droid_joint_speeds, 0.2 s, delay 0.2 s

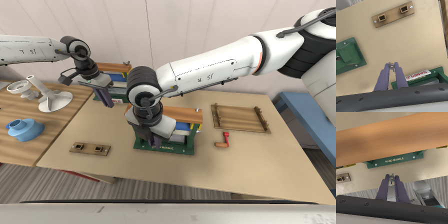R joints 102 5 -100 108 -81 78 -53, 318 48 155, 1 1 -100, -44 -90 -1, 18. L joints 111 43 -125 85 -73 72 17, 527 295 142, 1 0 -100, 30 95 1, 17. Torso joints 345. Base. Camera 146 0 548, 63 0 -77, 0 -100 0

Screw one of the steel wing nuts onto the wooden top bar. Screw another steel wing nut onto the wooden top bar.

[0.19, 0.54, 0.28, 0.09, 0.29, 0.36, -0.92, 1.00, 0.50, -0.15, -0.03, 0.44, 0.29, 0.16, 1.60, 1.00, -0.002, 0.000, 0.000, 0.00]
